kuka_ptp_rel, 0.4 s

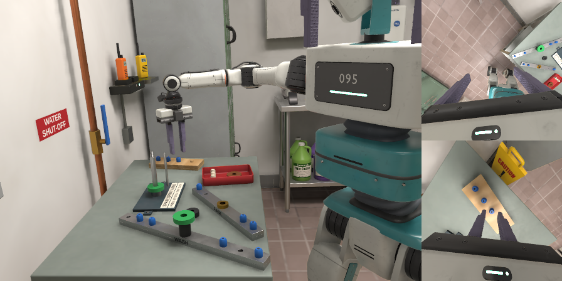R joints 108 101 -108 82 86 -90 -110, 289 -667 68, 0 0 -100, -100 -1 0, 34. L joints 155 31 -119 80 141 -110 60, 381 206 456, 0 -1 -100, 29 -96 1, 128. Torso joints 365. Base. Camera 787 524 459, -46 -85 -27, -87 49 -6

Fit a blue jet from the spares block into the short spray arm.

R: PTP_REL {A1 -2.38, A2 -0.77, A3 -3.54, A4 -1.01, A5 1.59, A6 5.73, A7 0.32}
